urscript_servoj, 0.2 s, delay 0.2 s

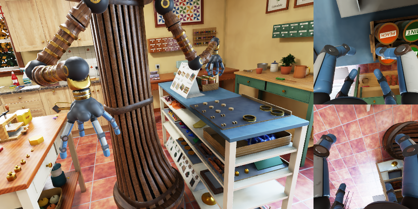R joints -62 -48 69 122 45 -98 -81, 376 -506 155, 0 0 -100, 0 100 0, 195, tips 0 -110 179, 109 0 179, 0 109 179, -109 0 179. L joints 51 24 46 97 -19 -112 -93, 117 813 164, 0 1 -100, -99 -15 0, 78, tips 0 49 179, 49 0 179, 0 -49 179, -49 0 179. Torso joints 642. Base. Camera 1030 -732 505, -71 62 -33, 68 73 -9
servoj([-1.0860, -0.8446, 1.2084, 2.1375, 0.7832, -1.7054, -1.4055]) # right
rq_move(0) # right
set_thumb([0.000, -0.110, 0.179]) # right
set_index([0.109, 0.000, 0.179]) # right
set_middle([0.000, 0.109, 0.179]) # right
set_ring([-0.109, 0.000, 0.179]) # right
servoj([0.8882, 0.4180, 0.8114, 1.6936, -0.3249, -1.9611, -1.6297]) # left
rq_move(153) # left
set_thumb([0.000, 0.049, 0.179]) # left
set_index([0.049, 0.000, 0.179]) # left
set_middle([0.000, -0.049, 0.179]) # left
set_ring([-0.049, 0.000, 0.179]) # left
set_torso([0.642])
set_base([0.000, 0.000, 0.0000])

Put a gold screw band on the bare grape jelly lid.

servoj([-1.0830, -0.8451, 1.2070, 2.1392, 0.7839, -1.7044, -1.4064]) # right
servoj([0.6157, 0.2992, 0.9027, 1.8322, -0.2615, -2.0069, -1.3210]) # left
rq_move(152) # left
set_base([0.000, 0.000, 0.0001])
